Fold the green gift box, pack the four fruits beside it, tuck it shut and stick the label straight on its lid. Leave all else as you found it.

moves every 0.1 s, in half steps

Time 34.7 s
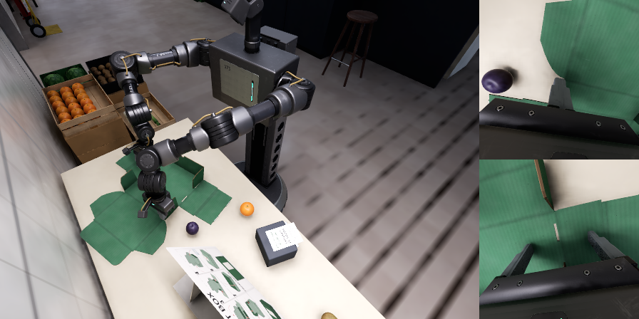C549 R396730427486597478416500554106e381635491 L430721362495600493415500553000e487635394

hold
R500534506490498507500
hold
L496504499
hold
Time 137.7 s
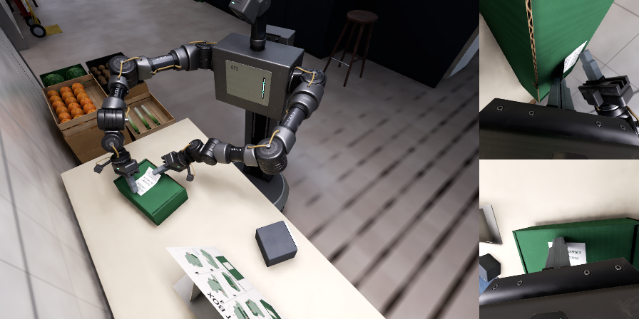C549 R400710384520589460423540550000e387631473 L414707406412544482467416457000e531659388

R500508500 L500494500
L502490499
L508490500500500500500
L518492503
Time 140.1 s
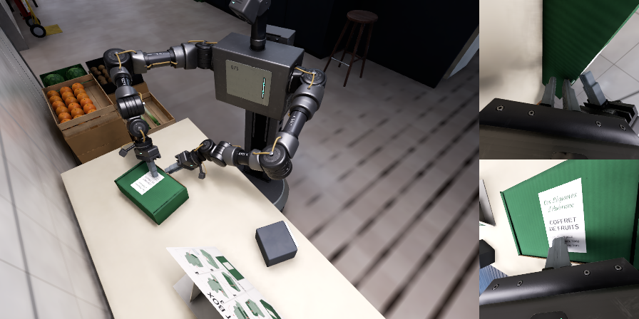C549 R416710404519589459423540550000e379630487 L424716415412544482467416458014e536666388

R504484505 L511492503
R500460506503500497540 L527478509500500500526
R482430511 L543456511e525468478
R463420525500500500500e489450543 L549440511
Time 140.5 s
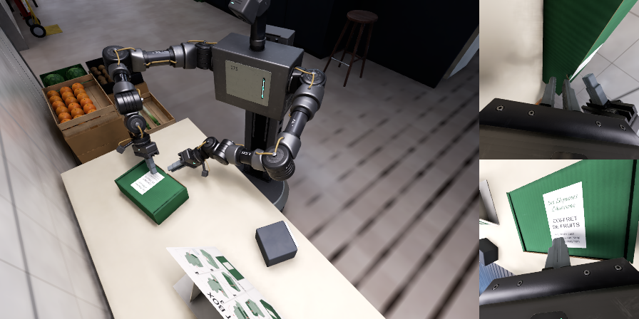C549 R415703405520589460423540550003e378626489 L429712416412544482466416457014e539664385

R442430545e480456564 L544426500
R427450558 L535422490
R418462562 L530424481
R419462560 L530426479
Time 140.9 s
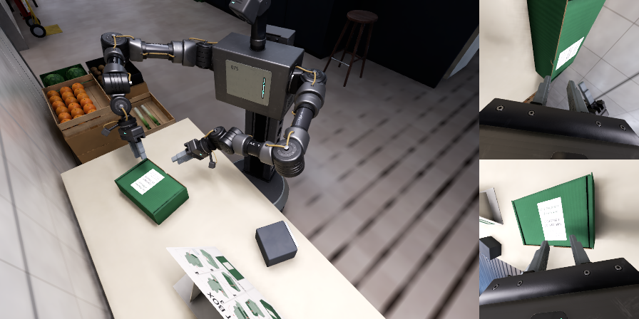C549 R401691416520589459423540550040e374620504 L437697415412544482467416458039e545652381

R433468550 L526436482
R452476538 L520452488
R475488522 L511474495
hold
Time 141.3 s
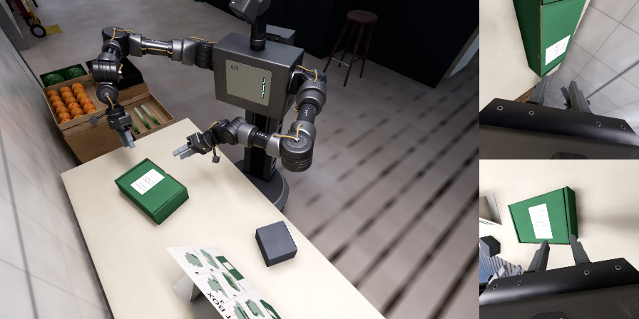C549 R391686424520589459423540550040e371619514 L441687413412544482467416458040e549643379

L499500498
R501500498
hold
hold
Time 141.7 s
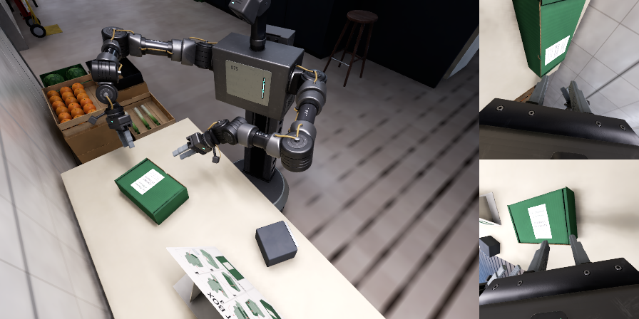C549 R390686424520589460423540550040e371619514 L441686412412544482466416457040e549643379

hold
hold
hold
hold
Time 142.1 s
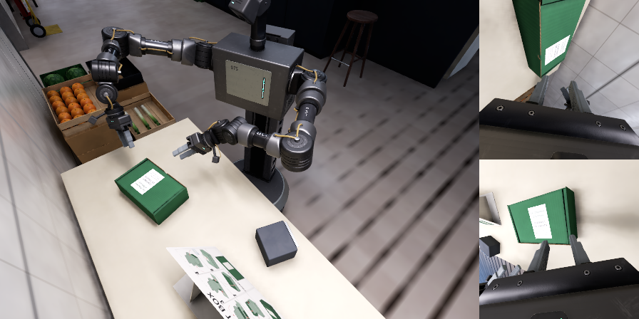C549 R390686424520589460423540550040e371619514 L441686412412544482466416457040e549643379

hold
hold
hold
hold
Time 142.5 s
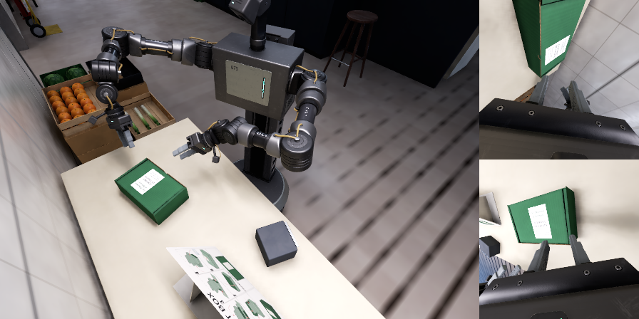C549 R390686424520589460423540550040e371618514 L441686412412544482466416458040e549643379

done
